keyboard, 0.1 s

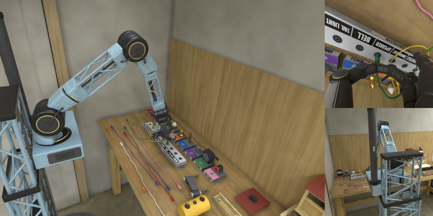R 74 897 1218, 21 93 30, -81 0 59, 0, tips 0 -14 159, 30 95 176, 0 4 161, -30 94 176. Base. Camera 973, 2 47 88, 100 -5 0

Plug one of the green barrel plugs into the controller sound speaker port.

> thumb 0 -8 6 index 0 8 -5 middle 0 12 11 ring 0 8 -4
